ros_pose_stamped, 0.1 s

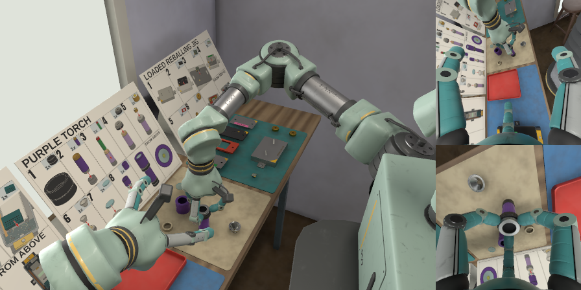R 453 -204 76, 0 0 -100, 88 47 0, 32, tips 0 -23 132, 22 12 131, -20 13 131. L 450 22 282, -3 -80 -60, -100 0 5, 142, tips 0 82 147, 71 -41 147, -71 -41 147. Camera 233 420 794, 22 -76 -61, -96 -27 -1
right_pose: {position: {x: 0.4534, y: -0.2044, z: 0.0755}, orientation: {x: -0.513, y: -0.858, z: -0.001, w: 0.001}}
right_gripper: {position: 0.0318}
right_thumb: {thumb_x: 0.0000, thumb_y: -0.0230, thumb_z: 0.1324}
right_index: {index_x: 0.0217, index_y: 0.0121, index_z: 0.1312}
right_middle: {middle_x: -0.0203, middle_y: 0.0126, middle_z: 0.1314}
left_pose: {position: {x: 0.4498, y: 0.0223, z: 0.2820}, orientation: {x: 0.641, y: -0.622, z: 0.303, w: 0.332}}
left_gripper: {position: 0.1421}
left_thumb: {thumb_x: 0.0000, thumb_y: 0.0820, thumb_z: 0.1466}
left_index: {index_x: 0.0711, index_y: -0.0410, index_z: 0.1465}
left_middle: {middle_x: -0.0711, middle_y: -0.0410, middle_z: 0.1465}

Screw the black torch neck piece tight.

right_pose: {position: {x: 0.4538, y: -0.2044, z: 0.0746}, orientation: {x: -0.513, y: -0.858, z: -0.001, w: 0.001}}
right_gripper: {position: 0.0172}
right_thumb: {thumb_x: 0.0000, thumb_y: -0.0084, thumb_z: 0.1234}
right_index: {index_x: 0.0032, index_y: 0.0026, index_z: 0.1198}
right_middle: {middle_x: -0.0028, middle_y: 0.0012, middle_z: 0.1194}
left_pose: {position: {x: 0.4500, y: 0.0222, z: 0.2819}, orientation: {x: 0.641, y: -0.622, z: 0.302, w: 0.332}}
